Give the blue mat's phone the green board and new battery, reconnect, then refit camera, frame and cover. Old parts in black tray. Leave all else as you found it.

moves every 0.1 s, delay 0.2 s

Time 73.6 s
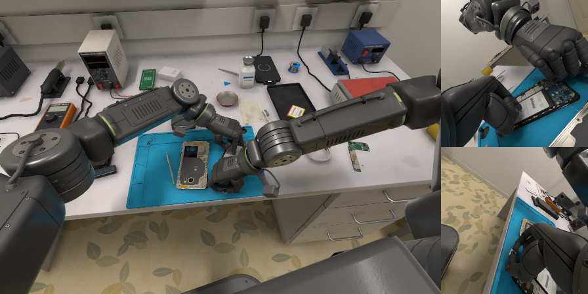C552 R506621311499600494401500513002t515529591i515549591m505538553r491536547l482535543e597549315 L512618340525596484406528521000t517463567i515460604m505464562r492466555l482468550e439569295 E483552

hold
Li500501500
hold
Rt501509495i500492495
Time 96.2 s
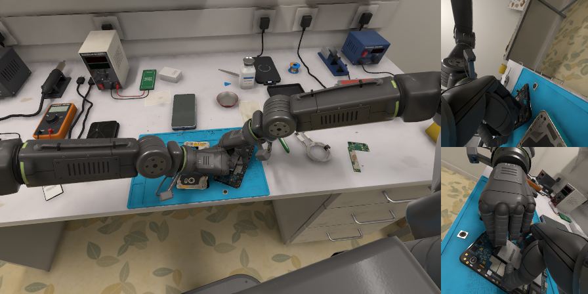C552 R509621334498599488407502537026t513513590i513566591m506536562r492534556l482533550e599549315 L506619324533587537405531511000t517463567i514458605m505464562r492466555l482468550e407560284 E483552

R501500500
hold
hold
Li500501500
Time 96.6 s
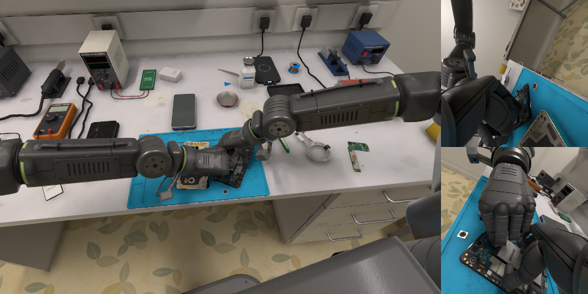C552 R509621334498599488407502537026t513513590i513566591m506536562r492534556l482533550e599549315 L506619324533587536406531511000t517463567i514459605m505464562r492466555l482468550e407560284 E483552

hold
Li500502499
hold
Rt500505500i500495500 Li501503499
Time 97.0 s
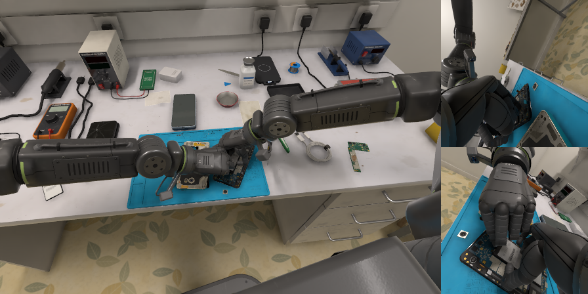C552 R509621334498599488407503537026t513513590i513566591m506536562r492534556l482533550e599549315 L506619324533587536406531511000t517463567i514458605m505464562r492466555l482468550e407560284 E483552

R501501500t501510500i501489500
R501502500t500505500i500496499m500500499r500500499 Li501505498
R501503500t500506499i501494498m500500498r500500498l500500498 Li501504499
Rt500507498i501494497m500500497r500500497
